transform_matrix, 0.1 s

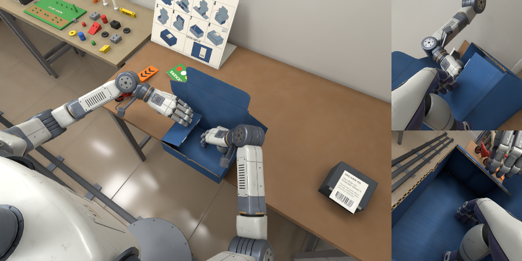R 507 -76 797, 1 0 -100, 4 100 0, 67, tips 15 6 125, 21 88 125, 4 89 125, -12 90 121, -28 91 108. L 508 80 885, 30 -38 -87, 13 92 -36, 70, tips 15 -5 125, 21 -89 125, 4 -90 125, -13 -90 122, -28 -92 108. Base. Camera 177 -250 1588, 40 31 -86, 55 -83 -5
right matrix: -0.999 0.043 0.008 0.507 0.043 0.999 -0.001 -0.076 -0.008 -0.001 -1.000 0.797; gripper: 0.067; thumb: 0.015 0.006 0.125; index: 0.021 0.088 0.125; middle: 0.004 0.089 0.125; ring: -0.012 0.090 0.121; little: -0.028 0.091 0.108
left matrix: -0.945 0.128 0.302 0.508 0.002 0.923 -0.385 0.080 -0.328 -0.363 -0.872 0.885; gripper: 0.070; thumb: 0.015 -0.005 0.125; index: 0.021 -0.089 0.125; middle: 0.004 -0.090 0.125; ring: -0.013 -0.090 0.122; little: -0.028 -0.092 0.108
base: 0.000 0.000 0.000

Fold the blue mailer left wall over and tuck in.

right matrix: -0.999 0.043 -0.003 0.505 0.043 0.999 -0.012 -0.079 0.002 -0.012 -1.000 0.781; gripper: 0.068; index: 0.021 0.088 0.126; ring: -0.012 0.089 0.122; little: -0.029 0.091 0.109
left matrix: -0.941 0.127 0.314 0.513 0.000 0.927 -0.376 0.076 -0.339 -0.354 -0.872 0.872; gripper: 0.071; thumb: 0.015 -0.004 0.125; index: 0.021 -0.091 0.125; middle: 0.004 -0.089 0.125; little: -0.028 -0.092 0.109
